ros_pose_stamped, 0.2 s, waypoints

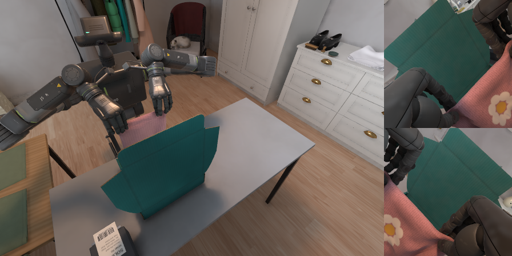R 463 -86 307, 19 10 -98, 93 30 21, 2, tips 15 32 124, 22 49 125, 2 49 127, -13 47 122, -28 49 109. L 463 58 308, 19 -10 -98, -93 30 -21, 2, tips 16 -31 124, 21 -48 125, 8 -49 126, -12 -47 121, -28 -49 109. Base. Camera 1006 -141 782, -59 39 -71, 56 83 -1
right_pose: {position: {x: 0.4634, y: -0.0858, z: 0.3071}, orientation: {x: 0.584, y: 0.805, z: 0.095, w: 0.048}}
right_gripper: {position: 0.0020}
right_thumb: {thumb_x: 0.0148, thumb_y: 0.0318, thumb_z: 0.1241}
right_index: {index_x: 0.0219, index_y: 0.0488, index_z: 0.1252}
right_middle: {middle_x: 0.0018, middle_y: 0.0488, middle_z: 0.1265}
right_ring: {ring_x: -0.0128, ring_y: 0.0474, ring_z: 0.1217}
right_little: {little_x: -0.0276, little_y: 0.0489, little_z: 0.1093}
left_pose: {position: {x: 0.4632, y: 0.0576, z: 0.3078}, orientation: {x: -0.585, y: 0.804, z: -0.094, w: 0.048}}
left_gripper: {position: 0.0025}
left_thumb: {thumb_x: 0.0158, thumb_y: -0.0310, thumb_z: 0.1239}
left_index: {index_x: 0.0205, index_y: -0.0485, index_z: 0.1250}
left_middle: {middle_x: 0.0081, middle_y: -0.0486, middle_z: 0.1261}
left_ring: {ring_x: -0.0124, ring_y: -0.0471, ring_z: 0.1214}
left_little: {little_x: -0.0276, little_y: -0.0491, little_z: 0.1092}
base: {forward: 0.0000, left: 0.0000, turn_left: 0.000}

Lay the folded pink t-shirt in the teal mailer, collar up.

right_pose: {position: {x: 0.4623, y: -0.0860, z: 0.2840}, orientation: {x: 0.584, y: 0.805, z: 0.095, w: 0.048}}
right_gripper: {position: 0.0000}
right_thumb: {thumb_x: 0.0179, thumb_y: 0.0611, thumb_z: 0.1124}
right_index: {index_x: 0.0187, index_y: 0.0316, index_z: 0.1180}
right_middle: {middle_x: 0.0046, middle_y: 0.0391, middle_z: 0.1212}
right_ring: {ring_x: -0.0127, ring_y: 0.0478, ring_z: 0.1217}
left_pose: {position: {x: 0.4621, y: 0.0574, z: 0.2848}, orientation: {x: -0.585, y: 0.804, z: -0.095, w: 0.048}}
left_gripper: {position: 0.0004}
left_thumb: {thumb_x: 0.0183, thumb_y: -0.0594, thumb_z: 0.1128}
left_index: {index_x: 0.0192, index_y: -0.0319, index_z: 0.1171}
left_middle: {middle_x: 0.0049, middle_y: -0.0389, middle_z: 0.1203}
left_ring: {ring_x: -0.0124, ring_y: -0.0470, ring_z: 0.1214}
left_little: {little_x: -0.0270, little_y: -0.0487, little_z: 0.1091}
base: {forward: -0.0001, left: 0.0002, turn_left: 0.000}
